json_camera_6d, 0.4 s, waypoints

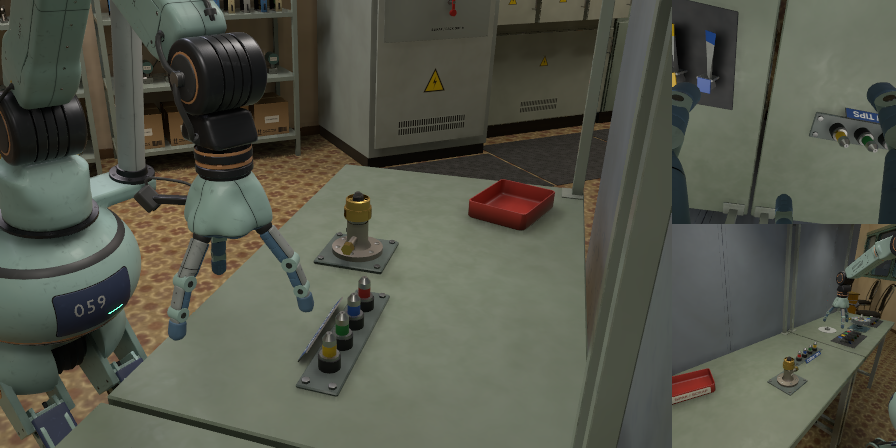R -115 82 723, 0 91 41, 61 -32 72, 142, tips 0 -82 147, 71 41 147, -71 41 147. Base. Camera 546, 0 -91 -41
{"arm": {"position": [-0.115, 0.082, 0.723], "rotation": [-0.789, -0.250, 0.562, 0.615, -0.324, 0.719], "gripper": 0.142, "thumb": [0.000, -0.082, 0.147], "index": [0.071, 0.041, 0.147], "middle": [-0.071, 0.041, 0.147]}, "base": [0.000, 0.000, 0.000]}

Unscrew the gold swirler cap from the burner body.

{"arm": {"position": [-0.115, 0.081, 0.724], "rotation": [-0.789, -0.249, 0.562, 0.614, -0.323, 0.720], "gripper": 0.142, "thumb": [0.000, -0.082, 0.147], "index": [0.071, 0.041, 0.147], "middle": [-0.071, 0.041, 0.147]}, "base": [-0.016, 0.070, -0.001]}
